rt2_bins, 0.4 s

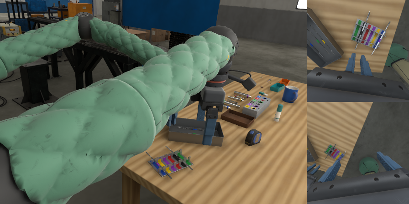R 874 101 295, 0 0 -100, 0 -100 0, 110. L 807 389 147, -1 0 -100, -73 -69 0, 16. Camera 754 -448 601, -2 91 -41, 100 5 6

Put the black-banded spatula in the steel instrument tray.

0 128 128 128 128 128 128 0 156 95 84 129 128 106 218
